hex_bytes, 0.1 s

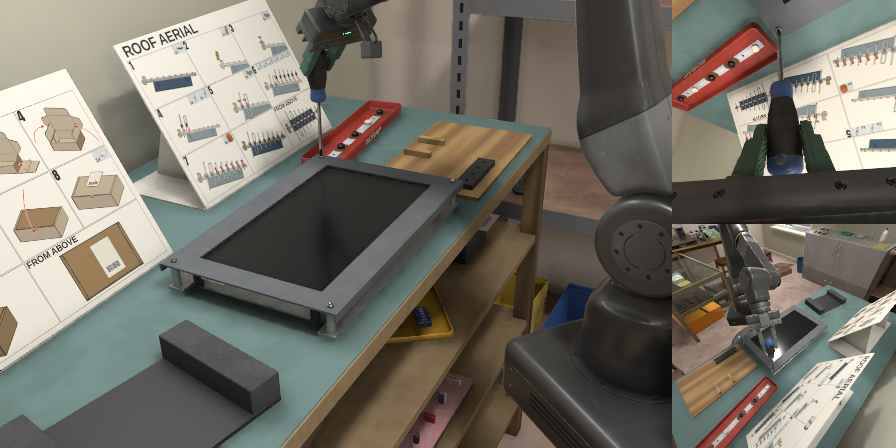R -44 340 1203, -36 77 53, -82 1 -57, 32. Base. Camera 549, -2 47 88, 100 4 0

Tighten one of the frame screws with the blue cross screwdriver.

7E78007D67C87E77A5FD9800800800
